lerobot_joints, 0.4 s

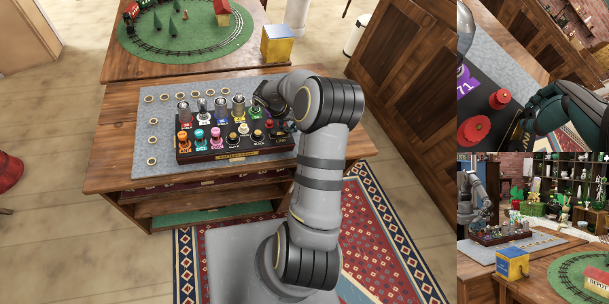R joints 17 40 15 95 123 -61 -55, 499 -147 90, 0 -1 -100, -9 -100 1, 19, tips 11 21 104, 18 51 105, 4 53 105. Torso joints 520. Base. Head -9 56. Camera 9 149 725, 55 -8 -83, -15 -99 0
{"j1.pos": 17.1, "j2.pos": 39.9, "j3.pos": 15.1, "j4.pos": 95.3, "j5.pos": 123.3, "j6.pos": -61.4, "j7.pos": -54.6, "grip.pos": 23, "thumb_x.pos": 11.3, "thumb_y.pos": 20.7, "thumb_z.pos": 104.1, "index_x.pos": 18.0, "index_y.pos": 50.6, "index_z.pos": 105.5, "middle_x.pos": 3.5, "middle_y.pos": 53.1, "middle_z.pos": 105.0, "t1.pos": 519.7, "forward.pos": 0.0, "left.pos": 0.0, "turn_left.pos": 0.0, "pan.pos": -8.6, "tilt.pos": 56.2}

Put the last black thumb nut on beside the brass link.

{"j1.pos": 15.3, "j2.pos": 54.5, "j3.pos": 13.4, "j4.pos": 68.9, "j5.pos": 141.9, "j6.pos": -87.6, "j7.pos": -36.7, "grip.pos": 4, "thumb_x.pos": 13.6, "thumb_y.pos": 33.1, "thumb_z.pos": 101.2, "index_x.pos": 17.5, "index_y.pos": 44.6, "index_z.pos": 103.4, "middle_x.pos": 3.8, "middle_y.pos": 49.6, "middle_z.pos": 104.0, "t1.pos": 519.6, "forward.pos": 0.1, "left.pos": -0.1, "turn_left.pos": 0.0, "pan.pos": -8.6, "tilt.pos": 56.2}
